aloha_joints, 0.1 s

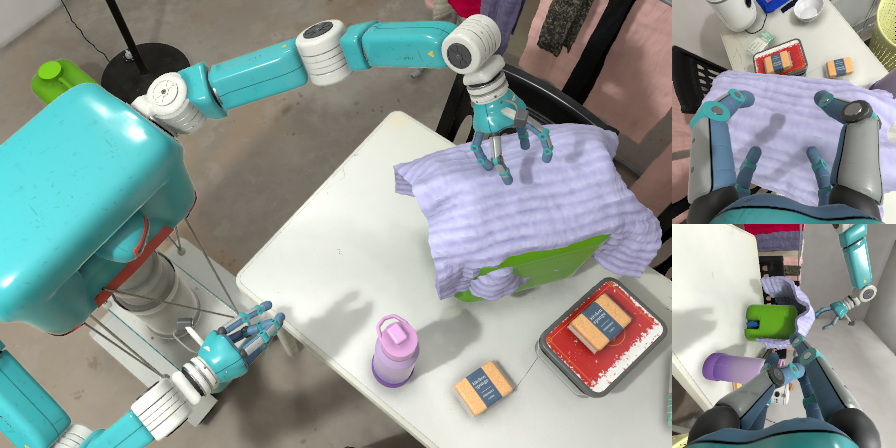R joints 57 21 -22 105 82 -58 26, 479 55 1000, 12 98 -18, 72 4 69, 0, tips 0 21 111, 18 0 131, 0 24 130, -18 0 131. L joints 99 70 -54 45 -89 79 -78, 667 501 1102, 65 -13 -75, 14 -95 29, 86, tips 0 50 124, 49 0 123, 0 -49 124, -49 0 123. Torso joints 295. Camera 759 -72 1923, -29 33 -90, 79 61 -3
[1.722, 1.219, -0.945, 0.777, -1.550, 1.384, -1.355, 0.68, 0.000, 0.050, 0.124, 0.049, 0.000, 0.123, 0.000, -0.049, 0.124, -0.049, 0.000, 0.123, 0.997, 0.363, -0.390, 1.826, 1.426, -1.011, 0.449, 0.00, 0.000, 0.021, 0.111, 0.018, 0.000, 0.131, 0.000, 0.024, 0.130, -0.018, 0.000, 0.131, 0.295]

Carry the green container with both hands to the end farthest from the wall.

[1.812, 1.204, -0.952, 0.708, -1.569, 1.434, -1.382, 0.68, 0.000, 0.051, 0.124, 0.049, 0.000, 0.123, 0.000, -0.050, 0.124, -0.050, 0.000, 0.123, 1.023, 0.374, -0.388, 1.845, 1.420, -1.011, 0.475, 0.00, 0.000, 0.023, 0.110, 0.018, 0.000, 0.131, 0.000, 0.022, 0.130, -0.018, 0.000, 0.131, 0.271]
